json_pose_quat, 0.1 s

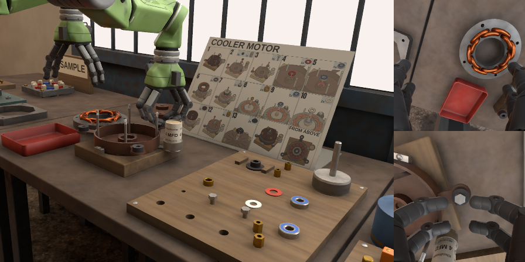R 592 15 48, -1 0 -100, 99 -14 -2, 24, tips 18 -20 131, 18 20 131, -18 20 130, -18 -20 131. L 512 303 125, 0 0 -100, 48 -88 0, 126, tips 18 74 147, 18 -74 147, -18 -74 147, -18 74 147. Base. Camera 17 -644 307, 69 66 -30, 70 -71 6
{"right": {"position": [0.592, 0.015, 0.048], "rotation": [0.006, -0.754, -0.657, 0.004], "gripper": 0.024, "thumb": [0.018, -0.020, 0.131], "index": [0.018, 0.020, 0.131], "middle": [-0.018, 0.020, 0.130], "ring": [-0.018, -0.020, 0.131]}, "left": {"position": [0.512, 0.303, 0.125], "rotation": [0.000, -0.969, -0.246, 0.001], "gripper": 0.126, "thumb": [0.018, 0.074, 0.147], "index": [0.018, -0.074, 0.147], "middle": [-0.018, -0.074, 0.147], "ring": [-0.018, 0.074, 0.147]}, "base": [0.000, 0.000, 0.000]}

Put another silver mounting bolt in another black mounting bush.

{"right": {"position": [0.590, 0.011, 0.080], "rotation": [0.006, -0.761, -0.648, 0.004]}}
